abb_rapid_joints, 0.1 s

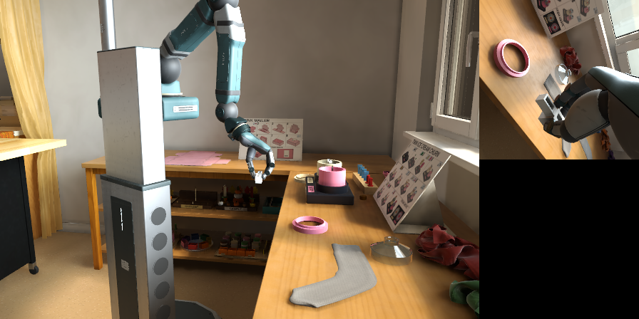R joints 84 47 138 -48 -35, 95 -410 949, -33 -21 -92, 55 -84 0, 14, tips 15 33 124, 21 62 125, 4 62 125. Torso joints 815. Base. Camera -824 -1136 1224, 74 65 -19, 66 -75 -1
MoveAbsJ [84.1,46.9,138.1,-47.6,-35.2], vmax, fine, tool0;
g_MoveTo 14.2;
Set_thumb [15.3,32.5,124.3];
Set_index [20.6,61.6,125.4];
Set_middle [3.5,61.8,125.1];
Set_torso [815.2];
Set_base [0.0,0.0,0.0];

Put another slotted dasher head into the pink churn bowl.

g_MoveTo 0.3;
Set_thumb [16.4,47.7,119.6];
Set_index [20.2,51.4,122.3];
Set_middle [3.8,57.5,123.5];
Set_base [61.0,-0.2,-0.6];
